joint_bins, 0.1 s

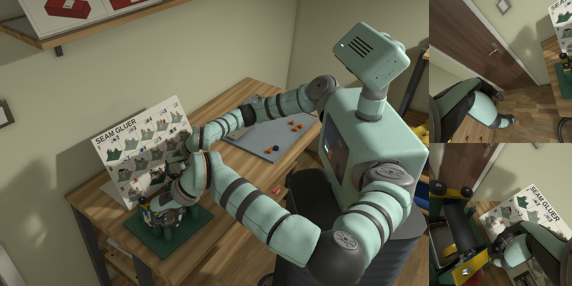R joints 56 32 -44 93 64 -117 111, 563 -139 158, -1 1 -100, 93 -36 -1, 19, tips 12 23 104, 20 55 105, 6 54 105. L joints 94 71 -75 101 99 -82 79, 557 232 347, 0 0 -100, -100 0 0, 21, tips 13 -16 104, 13 -62 105, 5 -37 62. Torso joints 312. Base. Camera 462 763 992, -3 -79 -61, -100 4 0

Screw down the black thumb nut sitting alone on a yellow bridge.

128 127 128 128 128 125 133 10 128 127 128 128 128 128 128 128 128 128 128 128 128 128 128 128 66 128 128 128 128 128 128 128 128 128 128 128 128 128
